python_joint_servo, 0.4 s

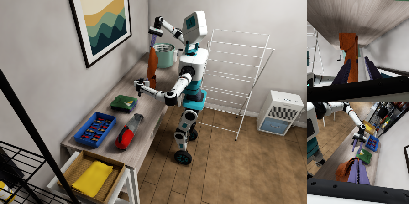R joints 112 34 -69 85 130 -82 -49, 436 -9 469, 1 73 -69, 91 27 30, 3. L joints 63 87 -71 111 158 -50 -84, 432 209 236, 26 -92 -31, 96 27 0, 50. Torso joints 401. Base. Camera -153 1513 1111, 28 -73 -62, -94 -35 0
right.servo_j([1.961, 0.593, -1.202, 1.477, 2.264, -1.430, -0.850])
right.gripper.move(0.003)
left.servo_j([1.098, 1.514, -1.240, 1.939, 2.756, -0.868, -1.461])
left.gripper.move(0.050)
torso.move(0.401)
base.move(0.000, 0.000, 0.000)

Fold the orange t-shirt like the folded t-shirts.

right.servo_j([1.955, 0.606, -1.183, 1.517, 2.238, -1.414, -1.044])
right.gripper.move(0.001)
left.servo_j([1.138, 1.502, -1.205, 1.953, 2.716, -0.863, -1.359])
torso.move(0.400)
